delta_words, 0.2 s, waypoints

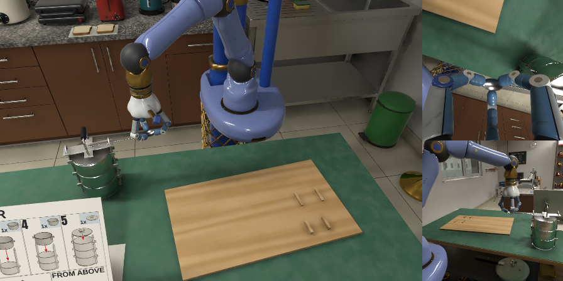R -189 619 712, 0 100 0, -100 0 -3, 25, tips 0 -22 132, 17 9 133, -18 9 133. Base. Camera 800, 0 67 74, 100 0 0

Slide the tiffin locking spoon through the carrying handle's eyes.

R left 23 near 8 tipaway 0 close 14t500504498i489497494m509496495 B500500500
